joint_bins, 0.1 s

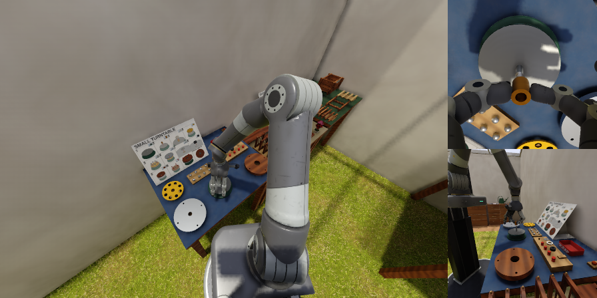R joints 11 36 33 125 -48 35 -126, 470 132 914, 0 0 -100, -98 19 0, 17, tips 0 -23 157, 30 94 176, 0 17 160, -30 95 176. Torso joints 837. Base. Camera 18 150 1703, 66 -6 -75, -9 -100 0

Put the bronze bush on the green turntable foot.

129 129 129 128 129 127 127 3 128 128 128 128 128 128 128 128 128 128 128 128 128 128 128 128
